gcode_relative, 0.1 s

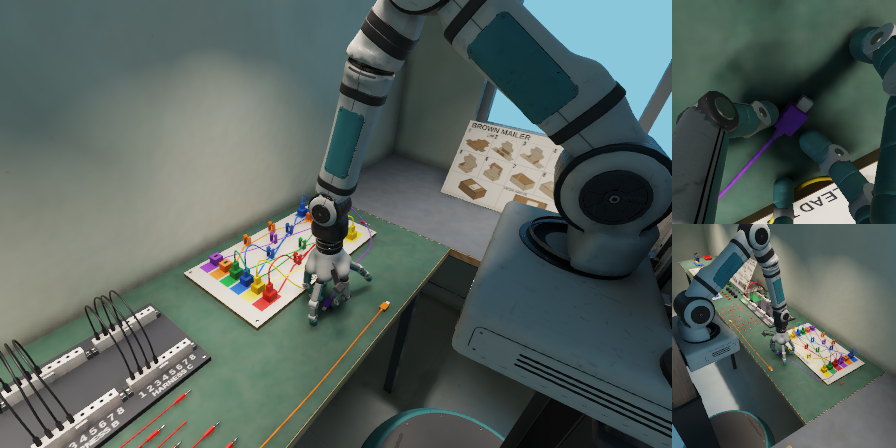R 456 11 776, -4 -1 -100, 98 -17 -4, 49, tips 0 -21 147, 74 -24 147, 12 16 147, -34 46 146, -112 -36 129. Base. Camera 162 532 1367, 41 -74 -54, -85 -52 7

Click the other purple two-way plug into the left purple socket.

G91 G1 X0.0 Y0.0 Z0.0 A0.0 B0.0 C0.0 S46.2
M100 (thumb) 0.0 4.2 0.1
M100 (middle) -3.4 -4.6 -0.3
M100 (ring) -0.1 1.6 1.8
